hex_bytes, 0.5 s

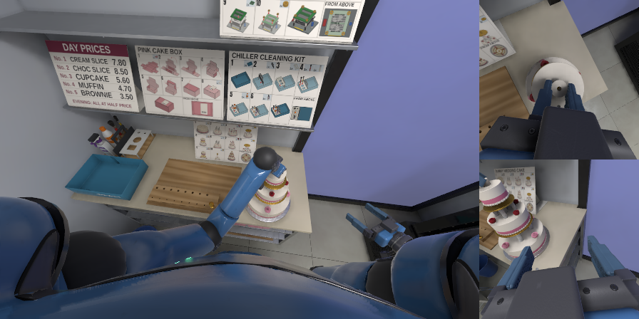R 483 649 197, -36 41 84, 92 -1 40, 94. L 159 597 369, 35 86 36, 71 0 -70, 26. Base. Camera 940, 0 82 58, 100 0 0

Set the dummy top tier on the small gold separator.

8008008008008008000007B87F887E800800800FFF800800800
